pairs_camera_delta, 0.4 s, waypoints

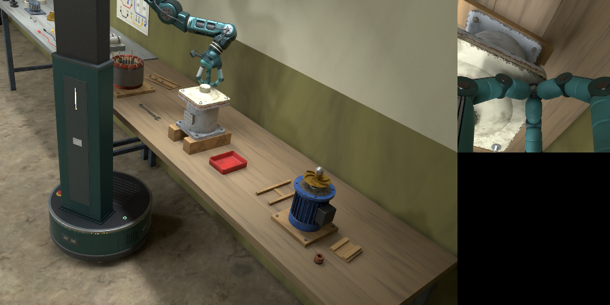R -89 -291 1963, -14 85 50, 81 -20 56, 9, tips 0 -13 137, 12 7 137, -11 6 136. Base. Camera 986, 13 -85 -51

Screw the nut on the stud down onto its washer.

position x=+1 y=+1 z=+1 rotation rx=-0.1 ry=+1.8 rz=+0.9 grip=-9 thumb thumb_x=+0 thumb_y=+11 thumb_z=-8 index index_x=-15 index_y=-9 index_z=-12 middle middle_x=+13 middle_y=-8 middle_z=-12 | base forward=+0 left=+0 turn_left=+0.0
